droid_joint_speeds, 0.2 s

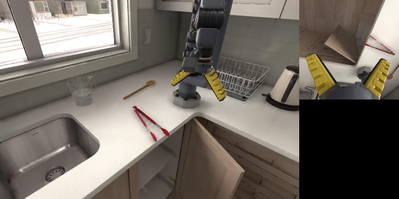R joints -24 13 -1 13 1 29 25, 438 206 1232, 0 0 -100, 0 -100 0, 88. Camera 828 341 1441, -69 -51 -51, -60 80 2

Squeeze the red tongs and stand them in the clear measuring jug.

[0.00, 0.00, 0.00, 0.00, 0.00, 0.00, 0.00, 0.00]
